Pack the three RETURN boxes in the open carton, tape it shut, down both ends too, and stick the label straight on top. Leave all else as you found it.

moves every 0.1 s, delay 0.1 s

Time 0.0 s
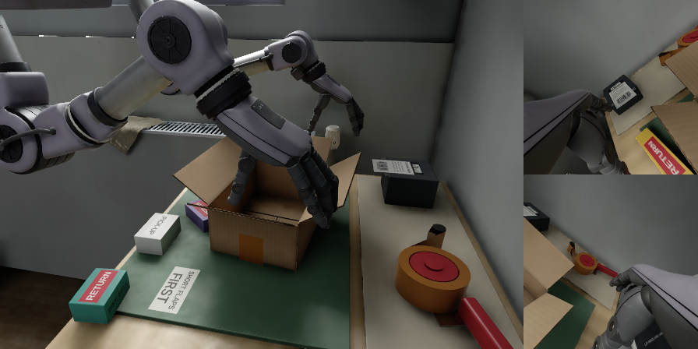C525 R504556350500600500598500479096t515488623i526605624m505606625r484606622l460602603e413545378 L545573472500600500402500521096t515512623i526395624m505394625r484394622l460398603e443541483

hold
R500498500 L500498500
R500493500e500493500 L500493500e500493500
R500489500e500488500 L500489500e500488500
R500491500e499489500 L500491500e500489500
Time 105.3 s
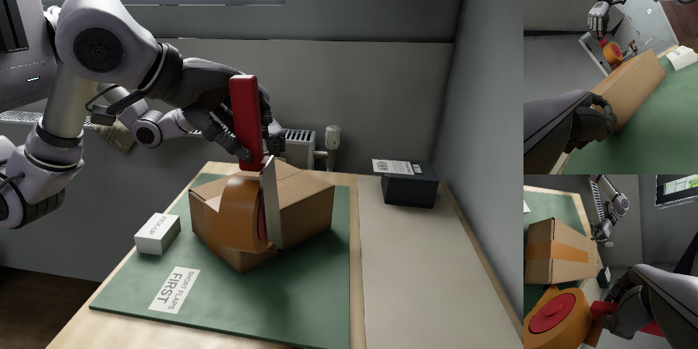C525 R493544367566573483527497596016t515529625i522560625m505559625r488559621l469559608e406565372 L502596461510594467471534590000t533422595i526391622m505460564r489463559l473464555e417584505

R482499504 L517499490500495500500
R483499506 L517500489500495500500
R483499507 L516500487500495500500i500497499
R483499509 L516499485500495499500i500497499
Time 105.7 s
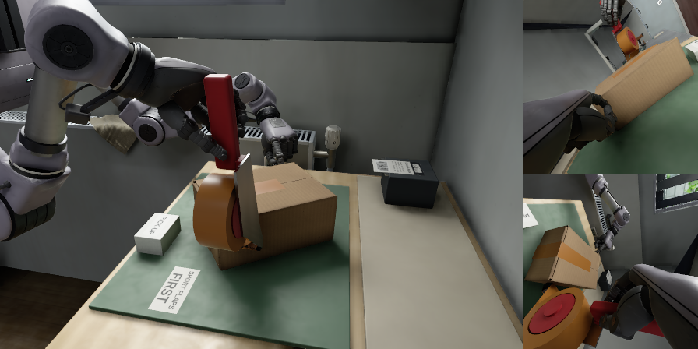C525 R484544369566573483528497596016t515529625i522560625m505559625r488559621l469559608e402570371 L509596457512594468465534587000t533422595i526391621m505460564r489463559l473464555e421580500

R484499509 L515500484501495499500
R486499510 L513500483501495500500
R486499512t505540481i498480492m500488495r500496499 L513500482500495500500
R487499513 L512499481500495499500
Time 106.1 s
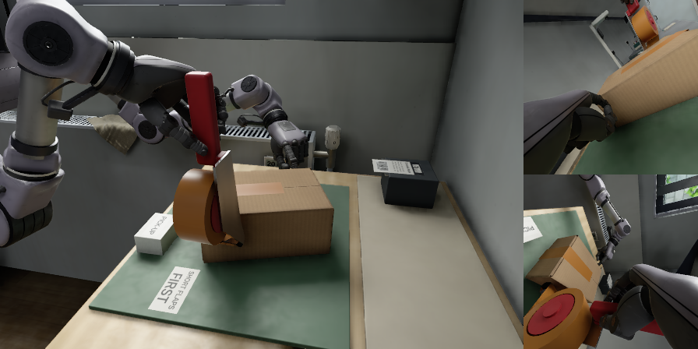C525 R478544372566573483528497596016t515529625i522560625m505559625r488559621l469559608e399573372 L515596451514594469459534585000t533422595i526390621m505460564r489463559l473464555e423577494

R489499511 L510500484500495499500
R492499500 L507499495
R499498489499499501500 L502498509
R518493484 L490491514500503500500i500500501
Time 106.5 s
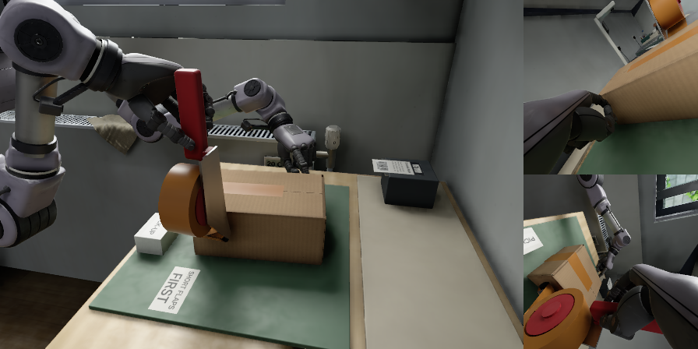C525 R473544376566574484528497596016t515529625i522560625m505560625r488560621l469559608e398576374 L520596444517594470454534582000t533422595i527389621m505460564r489463559l473464555e425574489

R537487486500499500500 L477484512500506500500i500501501
R546482490500498499500 L471480510500508500500i500502501
R546480493500497499500 L468483507499508501500i500501500
R545480494 L466486505499508501500i500501500
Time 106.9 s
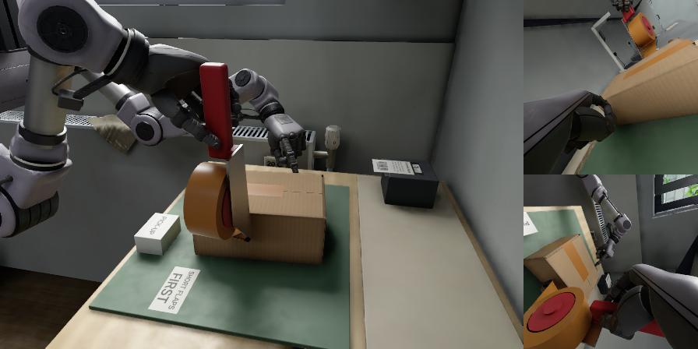C525 R486540370565574485525497597016t515529625i522560625m505560625r488559621l469559608e405566372 L512590450515594469460535585000t533422595i527389622m505460564r489463559l473464555e421578493

R546482494499498499500 L464488503500509500500
R546484497 L464489501500509500500
R544485499 L463491498500509501500
R541487502 L462494496500509501500
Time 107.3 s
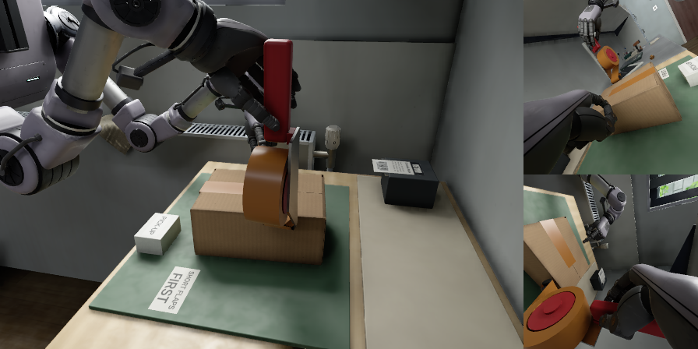C525 R505533368566574487522497597016t516529625i522560625m505560625r488559621l469559608e416548374 L496584451512594467470535589000t533422595i526390622m505460564r489463559l473464555e415584496

R538489504499501499500 L462497494500509501500
R536492509499502499500 L462499493500509501500
R533496513 L463500493500508501500
R529503516 L462501494500508501500
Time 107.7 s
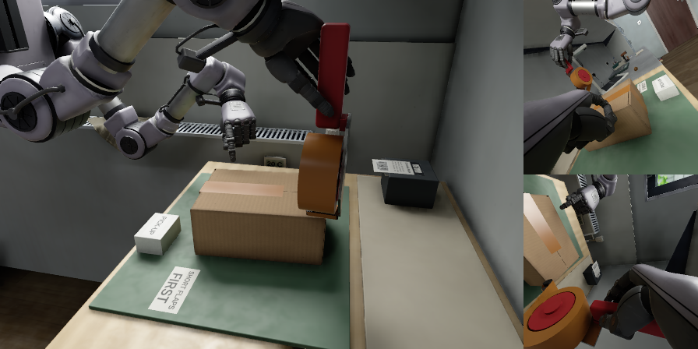C525 R522529370566574486523497597016t516529625i522560625m505560625r488559621l469559608e422529378 L480583449508594466481535592000t533422595i526390622m505460564r489463559l473464555e408589494

R524507516 L464502495500508501500
R514506511499500500500 L477502497
hold
hold
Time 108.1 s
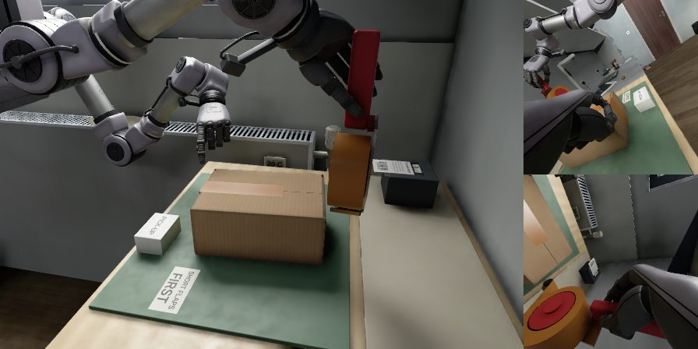C525 R531532375566574486524497597016t516529625i522560625m505560625r488559621l469559608e424515382 L467583447504594466490534593000t533422595i526390622m505460564r489463559l473464555e400593491

hold
R500511501 L502512497
R499523502499499499500 L503524495
R499529503499498499500 L503529494
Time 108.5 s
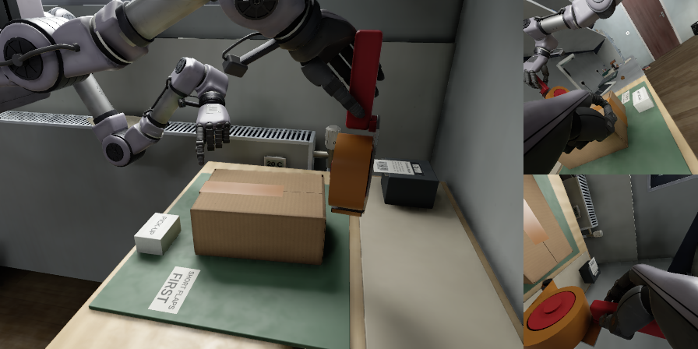C525 R532533376566574486524498597016t516529625i522560625m505560625r488559621l469559608e424517383 L466585447504594466490534593000t533422595i526390622m505460564r489463559l473464555e399593490

R498525503500497499500t503539482i498479491r500496498 L504527495
R492515503 L509516496
R484504501 L512505499
R482499495 L511500508501499500500
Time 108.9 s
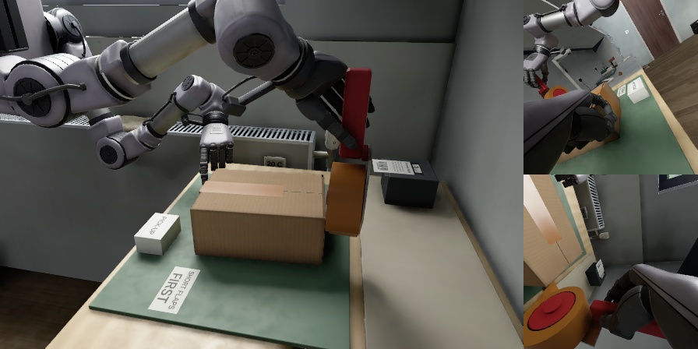C525 R530544377567573488521498598016t516529625i522560625m505560625r488559621l469559608e423530383 L468596445503594466490535593000t533422595i526390622m505460564r489463559l473464555e396595490

R483499487 L509499516501497500500
R482499485501501501500 L509500518500496500500
R481499484502501501500 L511500518500495500500
R482499486m500488494r500498499 L513500516500494499500
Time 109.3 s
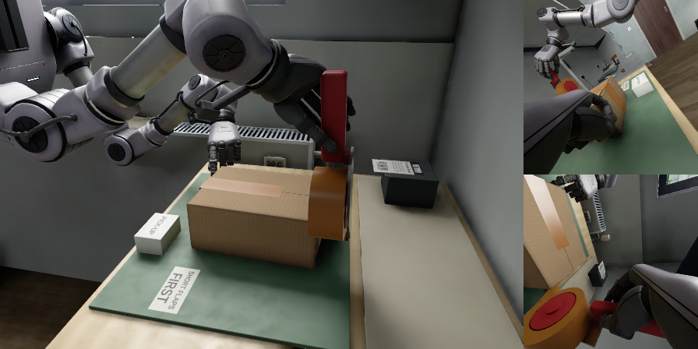C525 R522544373568573487521497598015t516529625i522560625m505559625r488558620l469559608e420542380 L473596450504594467487534593000t533422595i526390622m505460564r489463559l473464555e399594496

R483499486501501501500 L516500514500494499500
R483499488502501501500 L518500513500495500500i500499499
R482499489 L519500511500495500500
R481498491502500501500 L520500509500494500500
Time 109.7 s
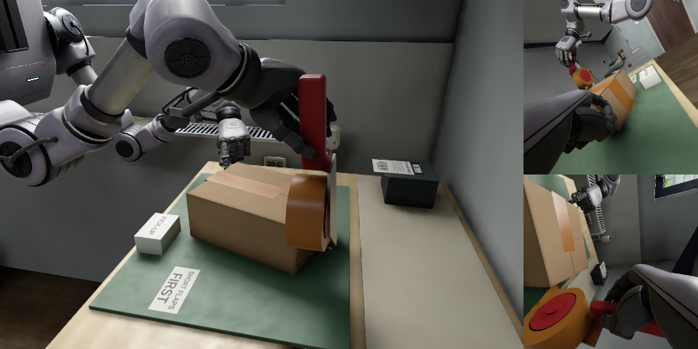C525 R515544367568573488523495597015t516529625i522560625m505559625r488559620l469559608e416549375 L479596456507594467480534592000t533422595i526391622m505460564r489463559l473464555e402594504

R481499492 L520500507500494500500
R480499493502501501500 L521500506500494500500i500499500
R480499495 L521500504500494500500
R480499496 L521500502501494500500
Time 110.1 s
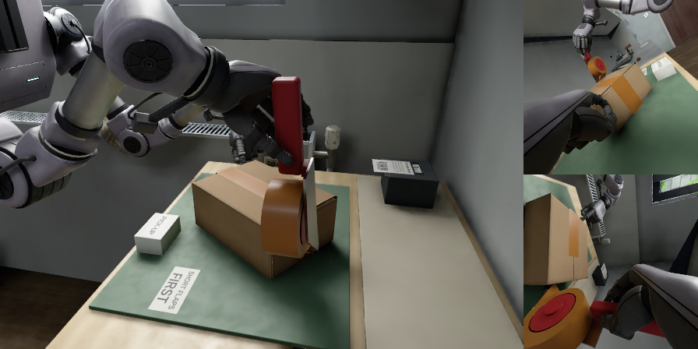C525 R506544363568572488524493597016t515529625i522560625m505559625r488559620l469559608e411556371 L488596460509594467473534590000t533422595i526391621m505460564r489463559l473464555e407591506

R480499498502499501500 L521500500501495500500i500497499
R479499499 L521500497500495499500i500497499
R479499501 L520500496500495499500i500496499
R480499502502500500500 L520500494500495500500i500495498
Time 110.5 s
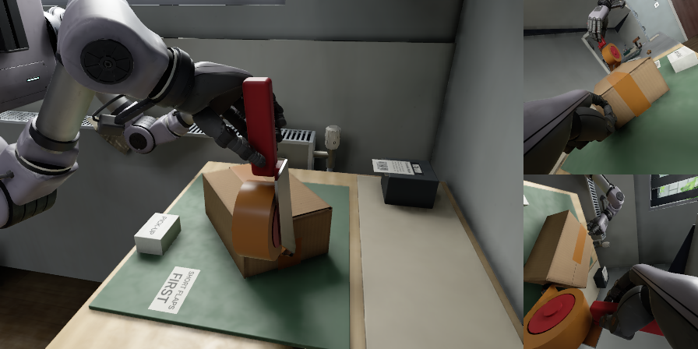C525 R497544362568573488524493597016t515529625i522560625m505559625r488559620l469559608e406562367 L497596461512594468466534587000t533422595i526392622m505460564r489463559l473464555e411588505

R480499503 L520499493500495500500
R481499505 L520499491501494499500
R481499507 L519499489500494499500
R481499508 L517500487500495500500i500496499
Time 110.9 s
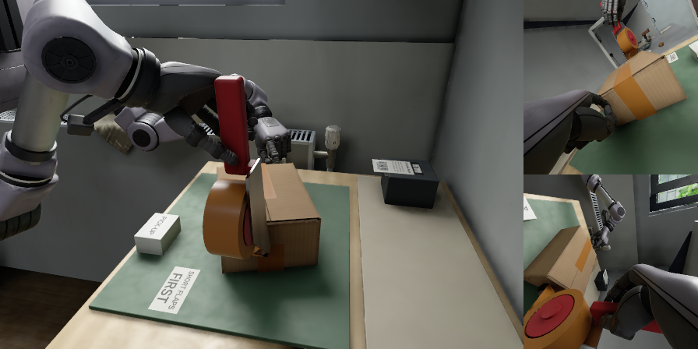C525 R488544364568572489525492597016t514529625i522560625m505560625r488560621l469559608e400567364 L506596458515594469459534584000t533422595i526391621m505460564r489463559l473464555e416585500

R482499508 L516499488500496500500
R489499498498499502500 L512499499500497500500
R497499485495499502500 L506498511
R509500471502499500500 L500494511500501499500i500501500
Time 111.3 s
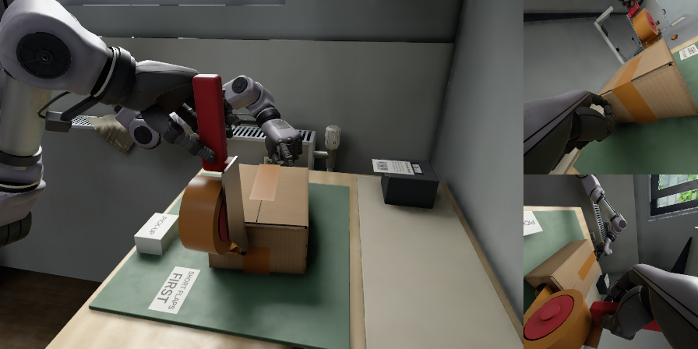C525 R481544366567573488524494597016t514529625i522560625m505560625r488561621l469560609e397570363 L513596455516594470453534582000t533422595i527388621m505460564r489463559l473464555e419581496

R519503460513498498500 L495489504500502499500i500502501
R520504456518497496500 L493487498500503500500i500502501
R517506458518498495500 L494486497500503500500i500502500
R514510464518498495500 L495486500500503500500i500501500
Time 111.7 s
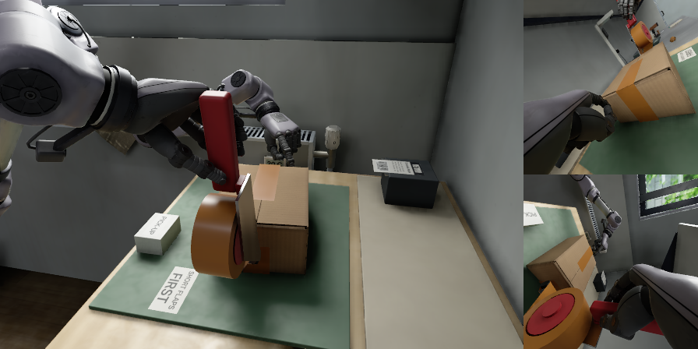C525 R487546351569572500521480596016t514529625i522560625m505560625r488560621l469559608e393564349 L511592457516594470456534583000t533422595i527389621m505460564r489463559l473464555e420581499

R510515466519498495500 L494486501500503500500
R504518466518499495500 L493488498500503500500
R499520467518499496500t506539482r499497499l499500500 L492490495500503501500
R495520471518498496500 L491493492500503501500
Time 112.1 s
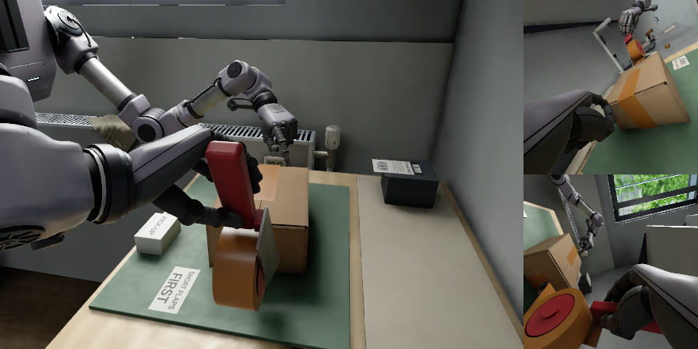C525 R491552337573564521516453587016t514529625i522560625m505560625r488560621l469559608e388558340 L508586457515594469459534585000t533422595i526390621m505460564r489463559l473464555e420581499

R492521476518498495500 L491495490500504500500
R489522481518499495500 L491496489500504500500
R487522487518499496500 L490496489500504500500
R487524493519499496500 L490496490500504500500
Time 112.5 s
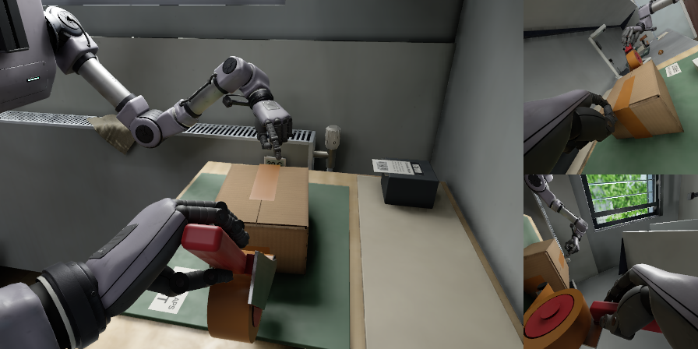C525 R488561327577551539510430571016t514529625i522560625m505560625r488561621l469560609e386554336 L504583453513594469464534587000t533422595i526390621m505460564r489463559l473464555e419581496

R488524498518498496500 L491496490500504500500
R492515501511498498500 L495498494
hold
hold
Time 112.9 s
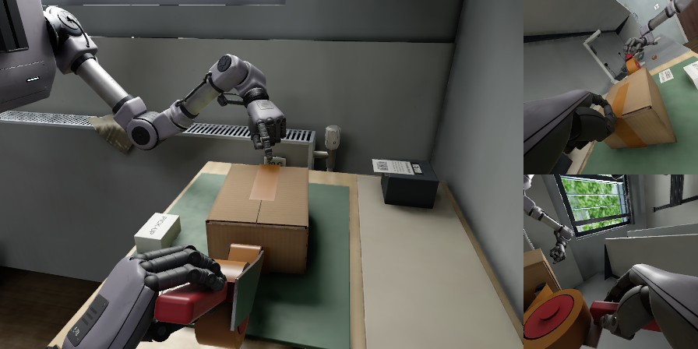C525 R483570326578536551504415553016t514529625i522560625m505560625r488561621l469560609e388551336 L500582450512594468468534588000t533422595i526390621m505460564r489463559l473464555e418581493

hold
hold
hold
L500499499
hold
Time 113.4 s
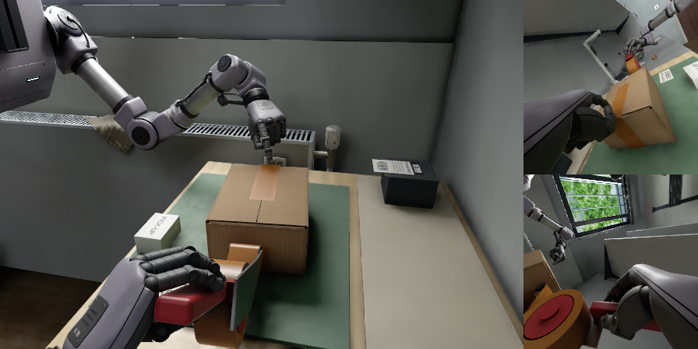C525 R483570326578536551504416553016t514529625i522560625m505560625r488561621l469560609e388551336 L500582449512594468468534588000t533422595i526390621m505460564r489463559l473464555e418581493

R500498499501500499500
hold
R500499500
B500499500
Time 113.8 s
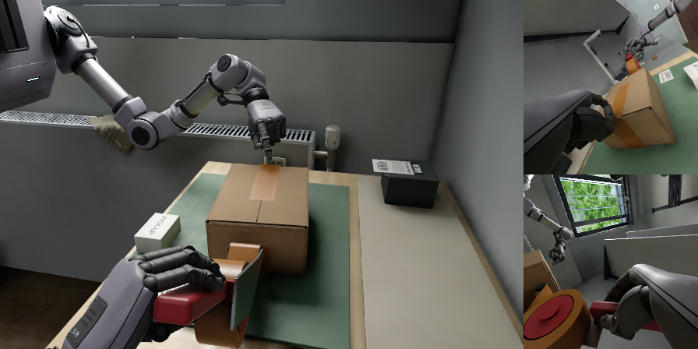C525 R483570326578536551504415553016t514529625i522560625m505560625r488561621l469560609e388551336 L500582449512594468468534588000t533422595i526390621m505460564r489463559l473464555e418581493

B503491502
B507479506
B510472509
B509475508
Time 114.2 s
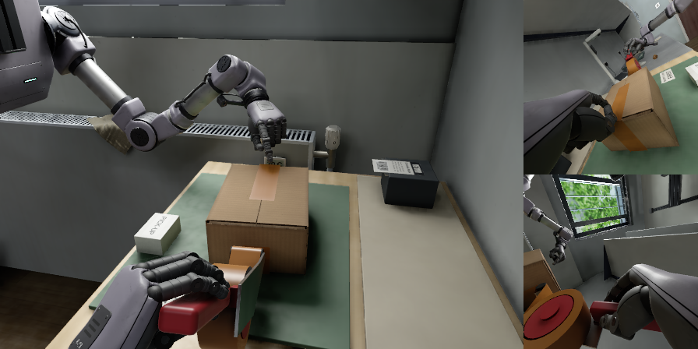C525 R485570322577536552503415553016t514529625i522560625m505560625r488561621l469560609e390551332 L501582446512594468467534588000t533422595i526390621m505460564r489463559l473464555e419581490

Rt507539482m500486493r499497499l499499500 B504487503
hold
hold
hold
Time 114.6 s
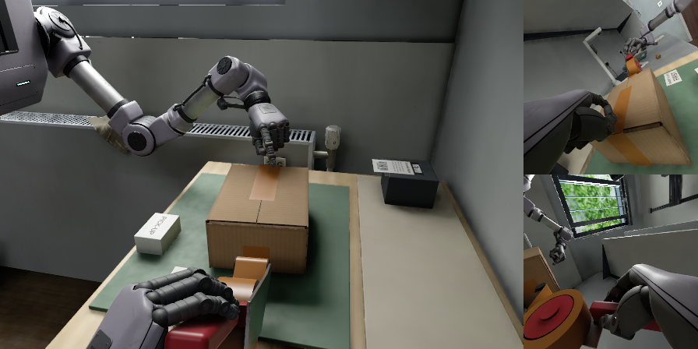C525 R486570318577536553503415553016t515529625i522560625m505560625r488561621l469560609e392551325 L502582441512594468466534588000t533422595i526390621m505460564r489463559l473464555e419581483

hold
hold
hold
hold
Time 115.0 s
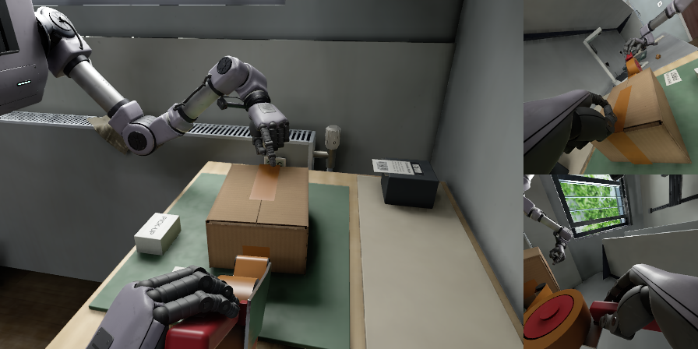C525 R487570317577536553503415553016t515529625i522560625m505560625r488561621l469560609e392551326 L502582441512594468466534588000t533422595i526390621m505460564r489463559l473464555e419581484

hold
hold
R504503510503499500500 L498501507500499500500
R507507520504497501500 L495503514500497500500
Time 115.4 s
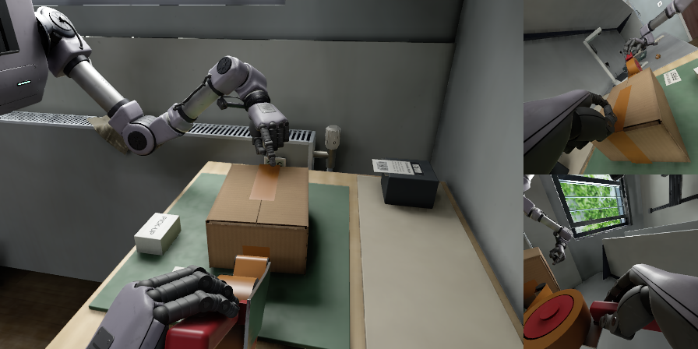C525 R487570318577536553503415553016t515529625i522560625m505560625r488561621l469560609e392551326 L502582442513594468466534588000t533422595i526390621m505460564r489463559l473464555e419581484

R507508523504497501500 L494507517500497500500
R506505516504498500500 L496509512
R504502511 L498513506500499500500
R503498511 L499514502
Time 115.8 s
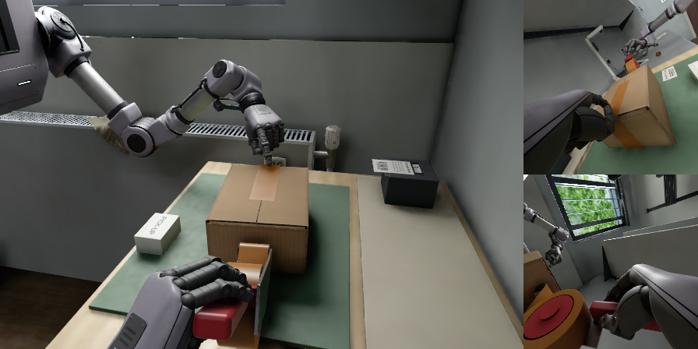C525 R489573327574534558502413548016t515529625i522560625m505560625r488561621l469560609e394554329 L499585448514594469463534586000t533422595i526390621m505460564r489463559l473464555e416585489

R501499513 L499510501
R500499513
R500491508 L500504500i500504502
R501483505t510541482i499482492m500488494r499497499l500498500 Li499505502
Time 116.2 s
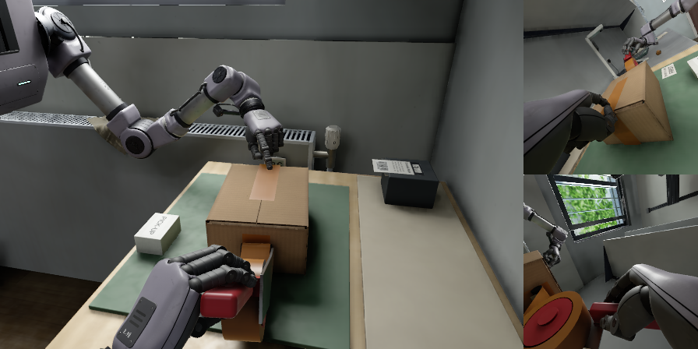C525 R490573331575534557502413550016t513527625i521558625m505559625r488561621l469561609e390561331 L499588448514594468463535586000t533422595i527386620m505460564r489463559l473464555e414586490

R501480503 L500503500501500501500i499506502
R500480502
R500479502t511542481i499485493r499497499l500497499 Li499507503
R500478504502500500500
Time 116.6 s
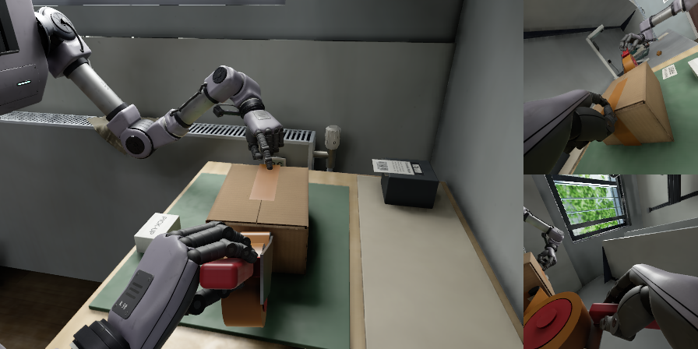C525 R490565331575535557502414550016t513527625i521557625m505559625r488561621l469561609e387563329 L499588448514593467463536586000t533422595i527387620m505460564r489463559l473464555e414586491

R501472511496500500500 Li499507503
R502467519489499500500t511542481r499497499l500498500 Li499508503
R502468521485500501500i499481491r499497499l499500500
R502470520484500502500t506539482i498478490m500487493r499498499 Li499509503
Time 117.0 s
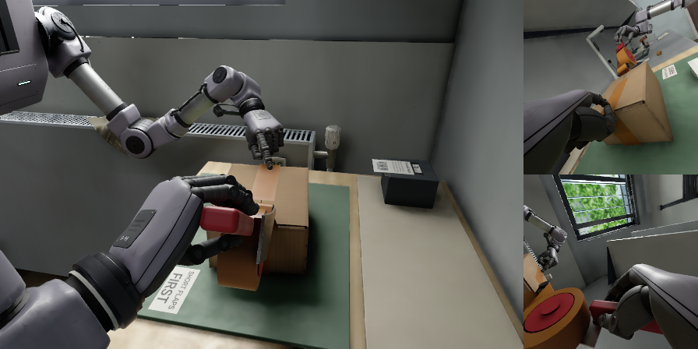C525 R491553337574543552503421561015t517530625i522561625m505560625r488560621l469559609e385563329 L499588448514593467463536586000t533422595i527387620m505460564r489463559l473464555e414586491

R501473520484500502500
R502476521484500501500 Li499510503
R502479522484500501500 Li499510503
R502481523483500501500
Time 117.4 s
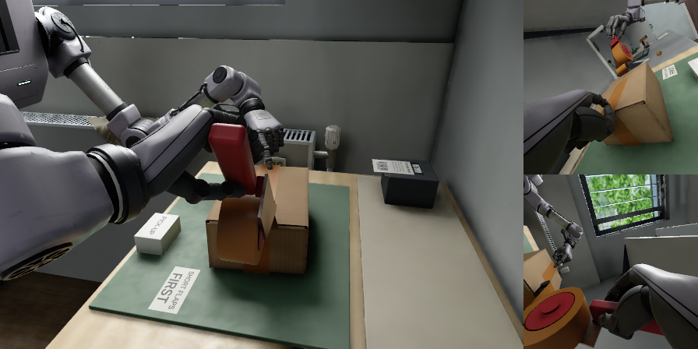C525 R492543345573557539505439579015t518529625i522560625m505560625r488560620l469560608e389563331 L500588448514593467463536586000t533422595i527388620m505460564r489463559l473464555e414586490

R502483524483500501500t504538482r499499500 Li499511504
R502485525483499502500
R502486526483500502500
R503487526483500502500 Li499511504
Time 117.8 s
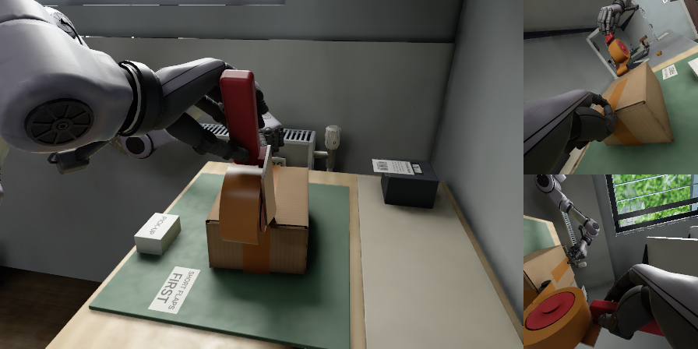C525 R493537354571566525506459591015t517529625i522560625m505560625r488560620l469560608e398561339 L500588448514593467463536586000t533422595i527388621m505460564r489463559l473464555e414586490

R503488527483500502500 Li499511504
R502489527483500501500 Li499512504
R502491528483500501500
R502494527484500502500
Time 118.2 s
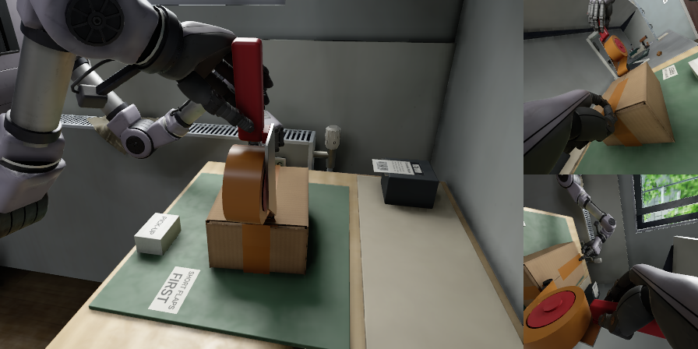C525 R494533365569572507507484599015t517530625i522561625m505559625r488560620l469560608e410558355 L500587448514593467463536586000t533422595i527389621m505460564r489463559l473464555e414586490

R501499520489500502500
R500503510495500501500t501538483m500487493r500498500 Li499512503
R500504506
R500503508499500500500
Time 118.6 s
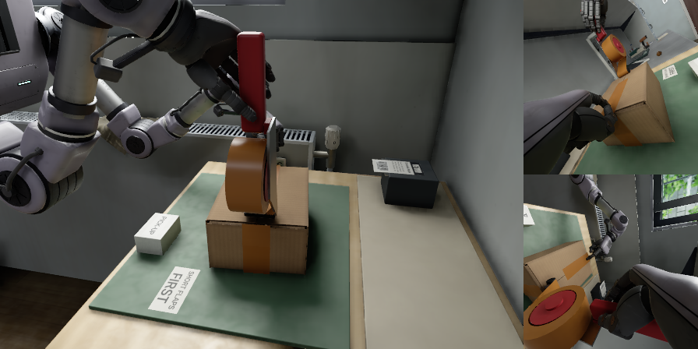C525 R495532373568573494507501600015t517529625i522561625m505559624r488559620l469560608e417556369 L500587448514593467463536586000t533422595i527389621m505460564r489463559l473464555e414586490

R501503516t502539482r500497499 Li499512503
R501502523
R502502526
R502501525 Li499512504
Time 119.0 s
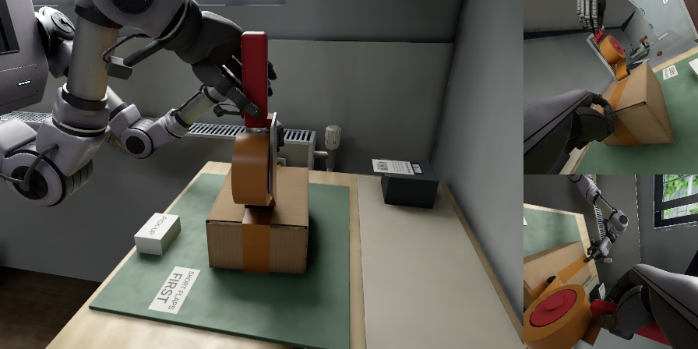C525 R496533380568573494507501600015t516529625i522560625m505559624r488558620l469560608e418557376 L500587448514593467463536586000t533422595i526390621m505460564r489463559l473464555e414586490

R502501525
R502501525
R502501526
R502501525
